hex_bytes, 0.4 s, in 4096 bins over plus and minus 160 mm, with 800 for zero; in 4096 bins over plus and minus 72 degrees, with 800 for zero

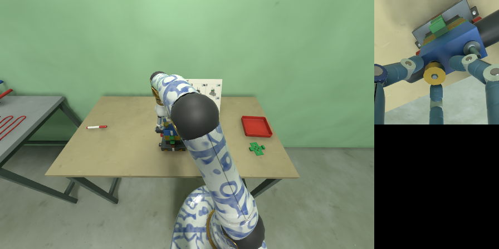R -109 529 480, 0 100 0, 48 0 -88, 38, tips 0 -27 147, 23 13 146, -24 13 147. Base. Head 0 48. Camera 732, 0 74 67, 100 0 0

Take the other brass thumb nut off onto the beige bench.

7F37F17E98017F98AECFD8008607F97C87DF7F68527DE800800800800800800
